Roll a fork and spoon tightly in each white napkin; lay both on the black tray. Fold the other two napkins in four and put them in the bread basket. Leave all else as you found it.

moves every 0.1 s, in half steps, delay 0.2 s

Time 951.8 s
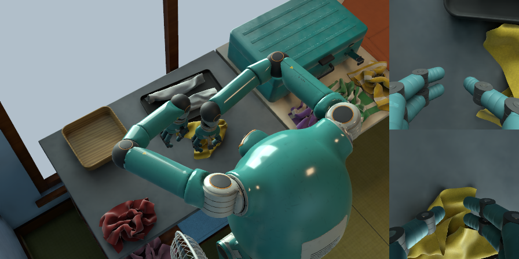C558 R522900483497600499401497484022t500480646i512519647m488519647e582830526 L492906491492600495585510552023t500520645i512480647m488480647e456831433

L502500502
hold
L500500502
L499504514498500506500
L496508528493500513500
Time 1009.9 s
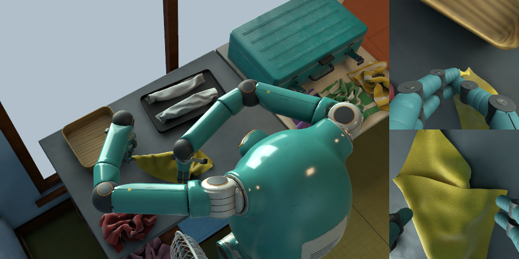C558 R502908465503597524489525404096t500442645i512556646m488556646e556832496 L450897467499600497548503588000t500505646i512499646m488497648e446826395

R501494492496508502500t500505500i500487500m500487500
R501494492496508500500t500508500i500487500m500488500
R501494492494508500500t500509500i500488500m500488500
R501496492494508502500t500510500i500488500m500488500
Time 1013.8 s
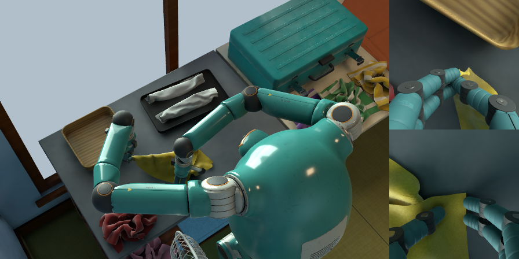C558 R500916454499600497469497405021t500480645i512519646m488519646e560843498 L450897467499600497548503588000t500505646i512499646m488497648e446826395

R500506500
hold
R500506498t500499501
hold
hold
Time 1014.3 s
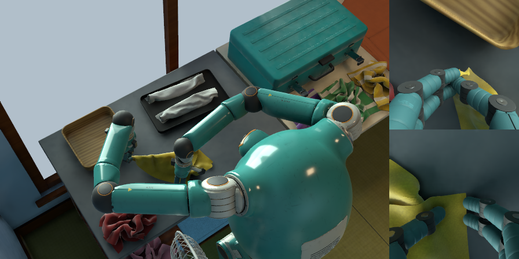C558 R500916454499600497469497405021t500481645i512519646m488519646e560844498 L450897467499600497548503588000t500505646i512499646m488497648e446826395

Rt500503500i500496500m500495500
hold
R500504500t500504500
Ri500496500m500495500
Rt500504500i500496500m500495500
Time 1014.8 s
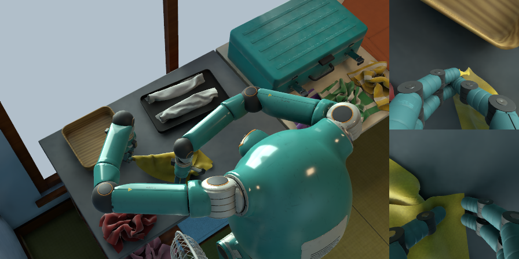C558 R500916455499600498469498405017t500481645i512516646m488515647e560844497 L450897467499600497548503588000t500505646i512499646m488497648e446826395

Ri500496500m500495500
Rt500504500i500496500m500495500
Rt500504500i500496500m500495500
Ri500496500m500495500
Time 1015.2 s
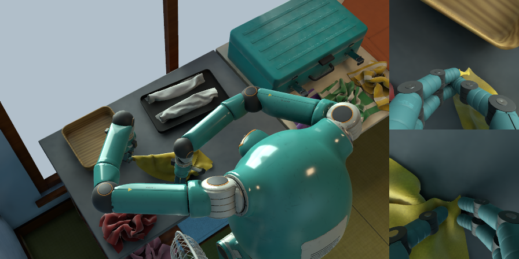C558 R500916455499600498469497405010t500484645i512512646m488510647e560844498 L450897467499600497548503588000t500505646i512499646m488497648e446826395

Rt500504500i500495500m500495500
R500506496t500504500i500495500m500495500
Rt500504500i500495500m500495500
Rt500505500i500495500
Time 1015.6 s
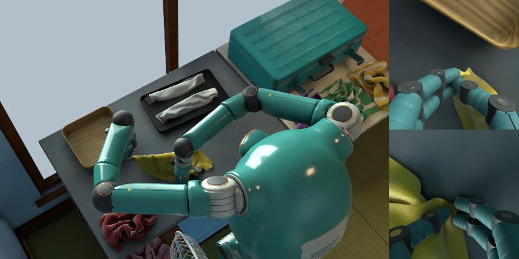C558 R500916455499600497469497405002t500487645i512508647m488505647e560844498 L450897467499600497548503588000t500505646i512499646m488497648e446826395

R500504498t500505500i500495500
Rt500505500i500495500
Rt500506500
Rt500506499
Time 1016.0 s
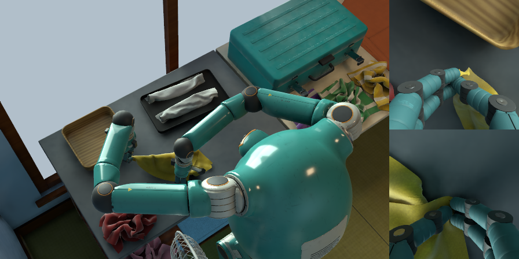C558 R500916455499600497469497405000t500489646i512503647m488503647e560843498 L450897467499600497548503588000t500505646i512499646m488497648e446826395

Rt500507499m500497499
Rt500508499
Rt500507497i500496498m500493497
R500504496t500517491i500488494m500485493
Rt500526484i500481489m500478488
R500504498t500527482i500481488m500476486
R500504500t500526484m500477487
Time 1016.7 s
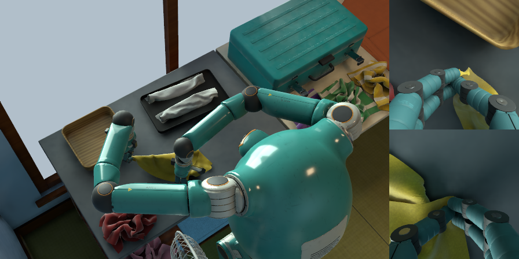C558 R500916455499600497469497405000t500493646i512499646m488503648e560843498 L450897467499600497548503588000t500505646i512499646m488497648e446826395

hold
R500502500t500517489i500484491m500490494
R500504500
R500506500
